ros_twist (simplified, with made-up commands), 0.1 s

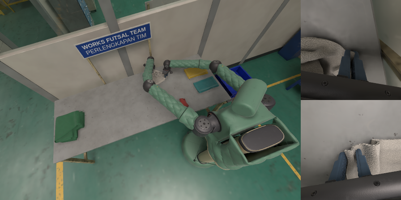R 884 190 814, -4 7 -100, -51 86 8, 21. L 1019 331 817, 0 0 -100, 85 -53 0, 4. Base. Camera -75 601 2160, 46 -7 -88, -33 -94 -9

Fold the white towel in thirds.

right_twist: {linear: {x: -0.007, y: 0.009, z: 0.001}, angular: {x: 0.00, y: 0.00, z: 0.04}}
right_gripper: {position: 0.011}
left_twist: {linear: {x: 0.000, y: 0.000, z: 0.000}, angular: {x: 0.00, y: 0.00, z: 0.00}}
left_gripper: {position: 0.000}
cmd_vel: {linear: {x: 0.000, y: 0.000}, angular: {z: 0.00}}
